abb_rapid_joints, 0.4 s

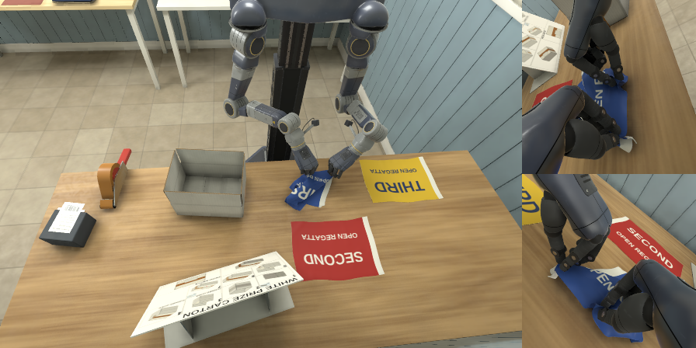R joints 53 10 -95 105 4 -61 25, 395 44 856, 0 21 -98, 91 41 9, 0, tips 15 39 125, 16 54 126, 7 45 63, -10 43 56, -22 41 51. L joints 64 8 -61 104 41 -90 -61, 396 141 855, 1 -1 -100, -42 91 -1, 0, tips 14 -41 125, 22 -50 126, 4 -50 126, -13 -47 121, -27 -49 109. Torso joints 629. Base. Camera 973 -227 1745, -54 6 -84, 5 100 3
T_ROB_R: MoveAbsJ [53.1,10.1,-95.5,105.1,4.2,-60.8,24.5], vmax, fine, tool0;
T_ROB_R: g_MoveTo 0.0;
T_ROB_R: Set_thumb [14.7,38.8,125.3];
T_ROB_R: Set_index [16.4,53.5,126.1];
T_ROB_R: Set_middle [6.5,45.2,62.5];
T_ROB_R: Set_ring [-10.1,43.0,55.9];
T_ROB_R: Set_little [-21.7,41.5,50.9];
T_ROB_L: MoveAbsJ [64.4,8.3,-61.1,104.0,41.4,-90.4,-61.0], vmax, fine, tool0;
T_ROB_L: g_MoveTo 0.0;
T_ROB_L: Set_thumb [14.2,-40.6,124.6];
T_ROB_L: Set_index [22.1,-50.1,125.6];
T_ROB_L: Set_middle [4.1,-50.3,126.1];
T_ROB_L: Set_ring [-12.6,-47.0,121.2];
T_ROB_L: Set_little [-27.2,-49.3,109.4];
Set_torso [629.4];
Set_base [0.0,0.0,0.0];

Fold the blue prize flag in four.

T_ROB_R: MoveAbsJ [61.3,12.2,-116.7,103.4,-5.5,-57.3,39.9], vmax, fine, tool0;
T_ROB_R: Set_thumb [16.7,52.3,119.8];
T_ROB_R: Set_index [18.8,39.7,120.7];
T_ROB_R: Set_middle [6.5,44.7,64.0];
T_ROB_R: Set_ring [-10.1,42.6,56.8];
T_ROB_R: Set_little [-21.0,40.6,51.7];
T_ROB_L: MoveAbsJ [74.8,-7.3,-53.6,106.2,31.4,-97.9,-81.3], vmax, fine, tool0;
T_ROB_L: Set_thumb [16.2,-53.1,119.6];
T_ROB_L: Set_index [20.7,-43.7,122.7];
T_ROB_L: Set_middle [4.3,-47.4,123.6];
T_ROB_L: Set_ring [-12.6,-49.4,121.7];
T_ROB_L: Set_little [-27.7,-51.3,109.9];
